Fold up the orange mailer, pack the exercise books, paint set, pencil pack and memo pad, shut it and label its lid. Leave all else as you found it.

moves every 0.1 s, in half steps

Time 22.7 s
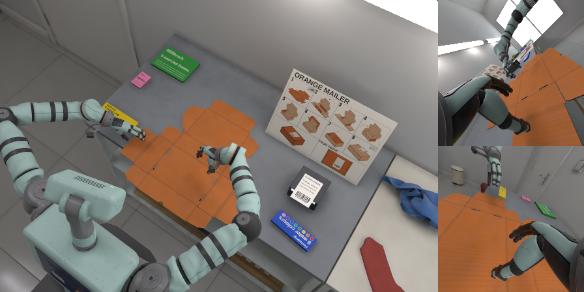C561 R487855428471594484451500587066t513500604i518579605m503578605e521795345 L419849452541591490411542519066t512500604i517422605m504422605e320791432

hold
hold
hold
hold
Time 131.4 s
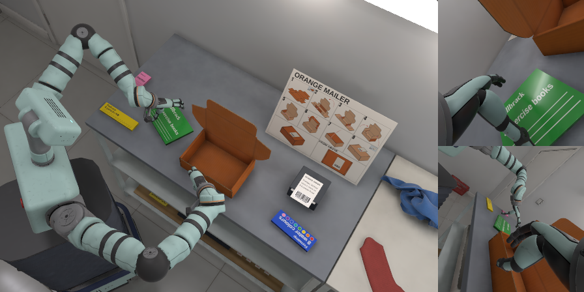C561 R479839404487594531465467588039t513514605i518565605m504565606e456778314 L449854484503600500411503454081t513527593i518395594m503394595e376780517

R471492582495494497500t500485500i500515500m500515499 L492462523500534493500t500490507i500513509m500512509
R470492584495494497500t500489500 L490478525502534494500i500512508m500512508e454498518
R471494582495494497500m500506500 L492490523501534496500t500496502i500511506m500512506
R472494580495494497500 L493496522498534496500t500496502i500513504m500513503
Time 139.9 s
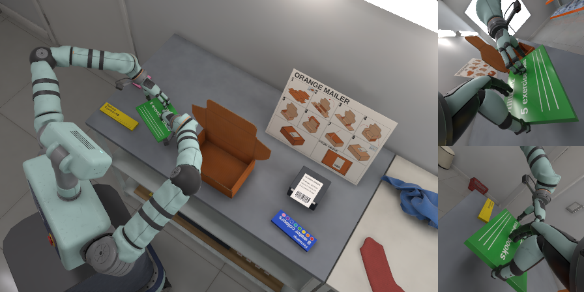C561 R452842461490599514445483582067t513499604i518578605m504579605e476771372 L440842488515599493412517544067t512501604i518421606m503421605e343785493

B502491504
Lt508483500
Rt501520500 B500500500
B500499501
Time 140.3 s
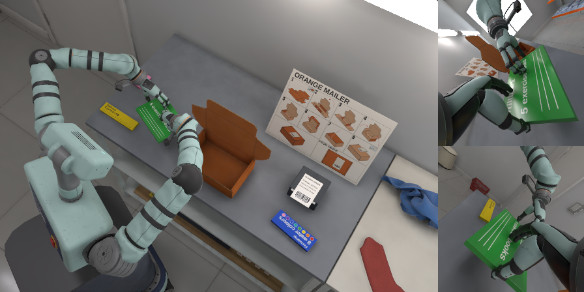C561 R451842461491599513445484582067t512499605i518578605m504579605e478771371 L439842489516598492411518543066t512500604i518421606m503421605e344785491

Rt501521500 B501498501
B501497501
Rt501520500 B500496502
B501496502
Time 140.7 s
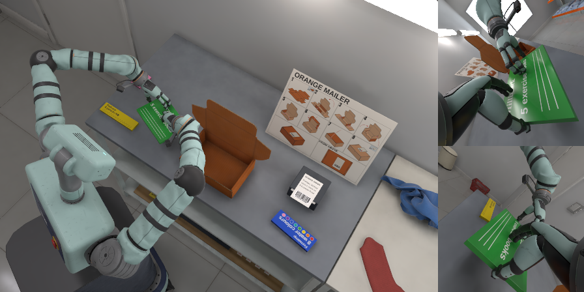C561 R453843460490599513444483581066t513499605i518578605m504579605e479771371 L440842487515599493411517543067t512500604i518421606m503421605e344785490

B501496502
B501495502
Lt509482500 B501494503
B501494503
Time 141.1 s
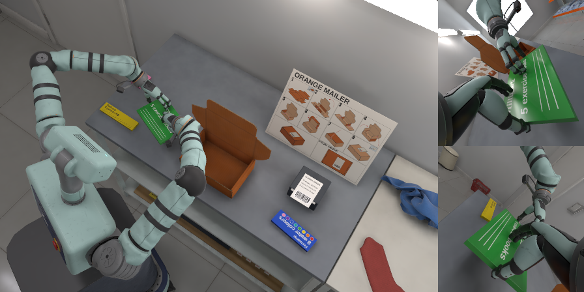C561 R454842459490599513444484581066t513499605i518578605m504579605e480771370 L441842487516599493411517542067t512500604i518421606m503421605e345785488

B501494503
B502493503
B502492503
B502492504
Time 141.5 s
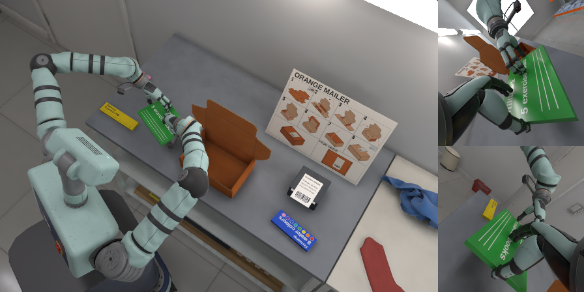C561 R455842458490599513443484580066t513499605i518578605m504579605e482771369 L442842485516599493411517541066t513500604i518421606m503421605e346785485

B502492504
B502492504
B502491504
Lt509482501 B502490504
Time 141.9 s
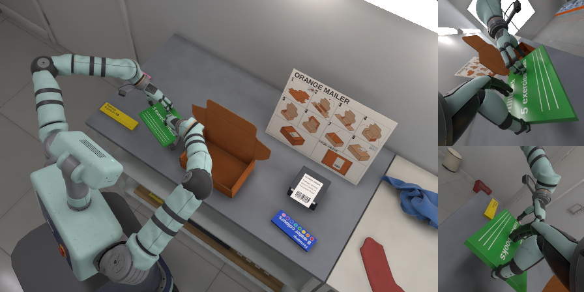C561 R456842456490599513442484580066t513499605i518578605m504579605e485771367 L443842483516599493410517540066t513500604i518421606m503421605e347785482

B502490505
B502491505
B502490504
B502490504
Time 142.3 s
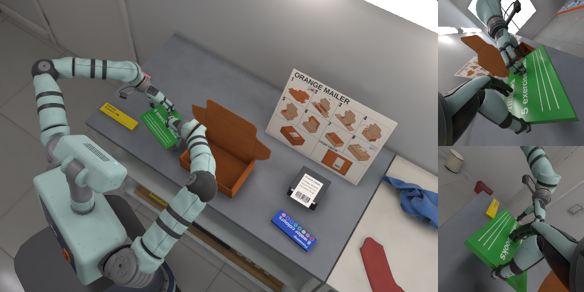C561 R458842454490599513441484579066t513499605i518578605m504579605e488771366 L445842481516599493410517539067t513501605i518421606m503421605e349785479

B502490505
B502490505
B502489505
B502489505
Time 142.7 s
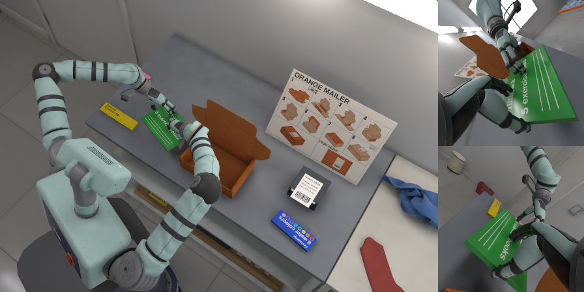C561 R460842452490599513440484578066t513499605i518578605m504579605e491771364 L446842479516599494409517537067t513500605i518421606m503421605e350785475

B503490505
Lt508482500 B503490505
B502490505
Lt508483500 B502490505
